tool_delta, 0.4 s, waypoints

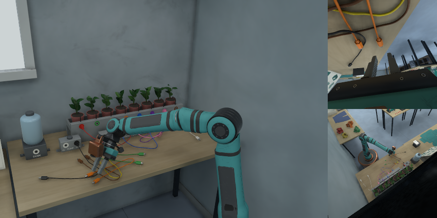R -275 843 1159, -36 77 -53, 82 0 -57, 29. Camera 910, 2 40 92, 100 -5 0

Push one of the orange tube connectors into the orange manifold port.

R534500538500499500500
